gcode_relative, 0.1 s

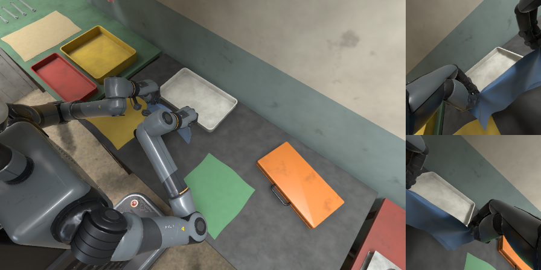R 512 -60 183, 11 0 -99, 99 1 11, 0, tips 18 50 119, 24 56 125, 6 52 122, -14 43 56. L 508 125 179, 11 1 -99, -99 -1 -11, 0, tips 17 -37 123, 24 -50 125, 6 -48 124, -14 -43 56. Base. Camera 194 -430 977, 36 32 -88, 67 -74 0

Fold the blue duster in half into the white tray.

T1 G91 G1 X10.4 Y3.4 Z0.8 A0.0 B-0.4 C0.0 S0.0
T2 G91 G1 X10.8 Y3.6 Z1.2 A-0.1 B-0.6 C0.0 S0.1
